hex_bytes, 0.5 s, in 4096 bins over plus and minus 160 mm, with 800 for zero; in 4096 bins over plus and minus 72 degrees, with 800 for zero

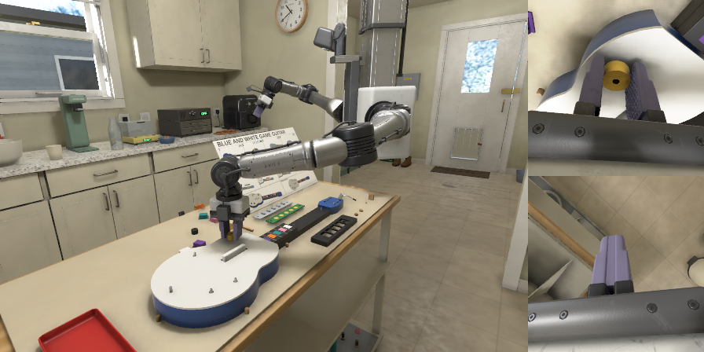R -40 99 1574, -52 85 -6, -18 -4 98, 0. L -100 360 719, 0 100 0, 95 0 -31, 25. Base. Camera 436, -1 27 96, 100 3 0

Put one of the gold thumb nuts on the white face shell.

800800800800800800FFF8097F58027FE801E50FFF800800800
